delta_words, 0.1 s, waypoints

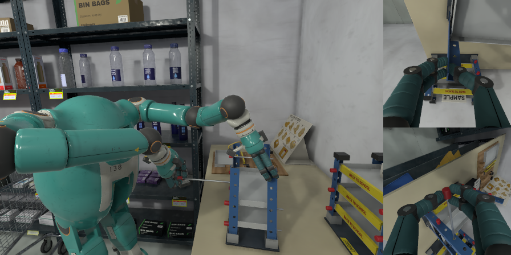R -50 320 675, 29 74 61, 25 -68 69, 6, tips 0 -13 145, 12 11 146, -12 9 146. L 229 282 592, 48 87 -12, 22 1 98, 0, tips 0 7 144, 12 -5 146, -12 -5 146. Base. Camera 539, -1 21 98, 100 3 0

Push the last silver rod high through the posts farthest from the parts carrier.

R right 7 up 1 near 2 tipaway 0 close 6t500521489i500480490m500485493 L left 1 tipleft 1t500477485i500519490m500517492 B500500500
